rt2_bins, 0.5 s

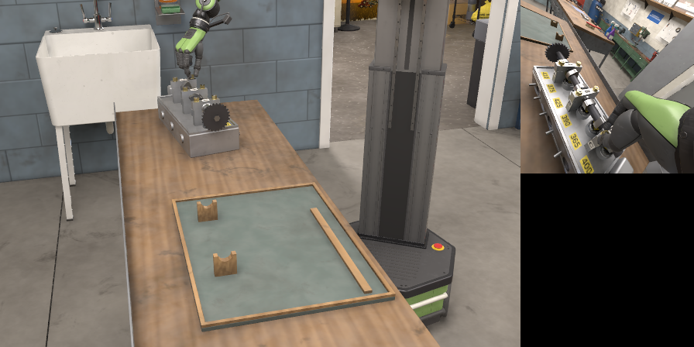R 386 -615 1018, 1 0 -100, 95 -31 0, 3, tips 18 35 125, 15 61 125, 7 45 70, -11 41 61. Base. Camera 2096 210 1562, -85 -30 -43, -33 94 -1

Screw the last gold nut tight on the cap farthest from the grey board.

0 128 128 128 128 128 128 255 118 133 128 138 123 128 128 128 128 128 128 128 128 128 128
